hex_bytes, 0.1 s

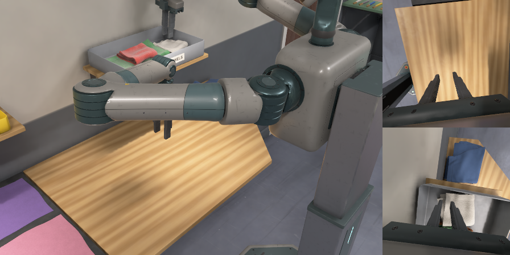R -107 599 1647, -10 99 9, 73 13 -67, 24. L -105 773 1117, -5 100 5, -73 -7 68, 42. Base. Camera 1015, 0 56 83, 100 0 0

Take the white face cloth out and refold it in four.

8048137E4800800800CF1800800800800800800ABB800800800
